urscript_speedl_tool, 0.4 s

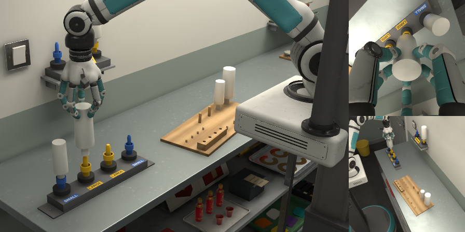R -230 604 1310, 0 100 0, -77 0 64, 43, tips 0 -29 146, 28 -9 147, 18 24 146, -17 24 146, -29 -9 146. Base. Camera 865, 2 42 91, 100 -4 0

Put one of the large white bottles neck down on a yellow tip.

speedl(in_tool([-0.001, 0.000, 0.024, 0.00, 0.00, 0.00]), a=5)
rq_move(209)
set_thumb([0.000, 0.000, 0.000])
set_index([0.000, 0.000, 0.000])
set_middle([0.000, 0.000, 0.000])
set_ring([0.000, 0.000, 0.000])
set_little([0.000, 0.000, 0.000])
set_base([0.000, 0.000, 0.000])
